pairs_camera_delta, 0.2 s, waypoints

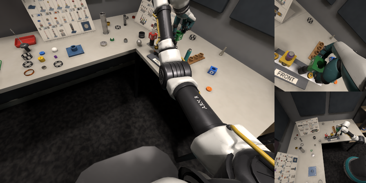R 219 -311 614, -3 58 81, 81 -47 36, 37, tips 14 20 124, 23 71 125, 6 71 125, -10 43 56, -22 42 51. Base. Head -18 48. Camera 542, 3 -58 -81

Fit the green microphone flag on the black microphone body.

position x=+0 y=+6 z=+9 rotation rx=-0.1 ry=-0.3 rz=-0.5 grip=-15 thumb thumb_x=+2 thumb_y=+21 thumb_z=-5 index index_x=-1 index_y=-10 index_z=-2 middle middle_x=-1 middle_y=-9 middle_z=-3 ring ring_x=+0 ring_y=+0 ring_z=+0 little little_x=+1 little_y=+0 little_z=+0 | base forward=-1 left=+0 turn_left=+0.0 | head pan=+0.7 tilt=-0.1
